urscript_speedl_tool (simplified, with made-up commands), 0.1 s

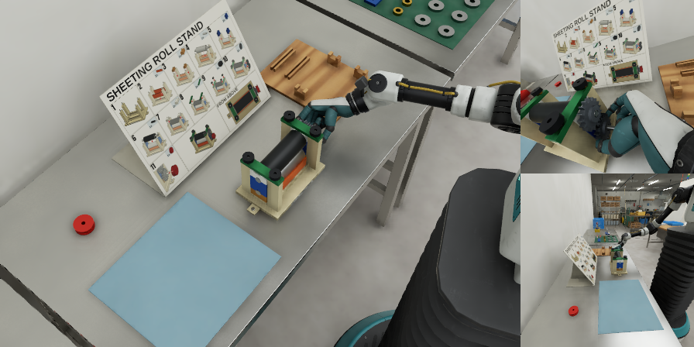R 110 1175 928, -51 53 -68, -77 6 63, 31, tips 12 13 124, 15 73 125, 6 45 62, -10 43 56, -22 41 51. Base. Camera 1233, 0 82 57, 100 0 0

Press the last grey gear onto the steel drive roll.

speedl(in_tool([0.009, -0.005, 0.012, 0.00, 0.00, 0.00]), a=5)
rq_move(212)
set_thumb([0.000, 0.000, 0.000])
set_index([0.000, 0.000, 0.000])
set_middle([0.000, 0.000, 0.000])
set_ring([0.000, 0.000, 0.000])
set_little([0.000, 0.000, 0.000])
set_base([0.000, 0.000, 0.00])
